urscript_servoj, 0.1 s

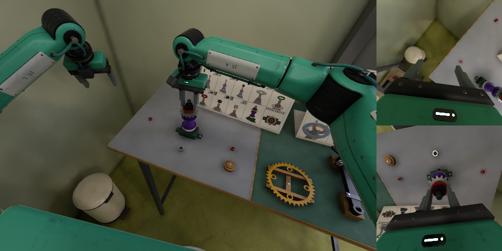R joints 93 1 -86 74 -89 94 -98, 600 112 165, 0 -1 -100, 15 99 -1, 37. L joints 65 65 -45 109 -110 104 54, 583 436 223, 32 12 -94, 35 -94 0, 86. Torso joints 684. Base. Camera 134 19 560, 67 14 -73, 20 -98 0
servoj([1.6161, 0.0180, -1.5083, 1.2953, -1.5467, 1.6470, -1.7137]) # right
rq_move(168) # right
servoj([1.1431, 1.1390, -0.7791, 1.9106, -1.9247, 1.8133, 0.9396]) # left
rq_move(55) # left
set_torso([0.684])
set_base([0.000, 0.000, 0.0000])

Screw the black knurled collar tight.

servoj([1.6149, 0.0125, -1.5068, 1.2846, -1.5456, 1.6552, -2.2342]) # right
set_base([0.000, 0.000, 0.0001])
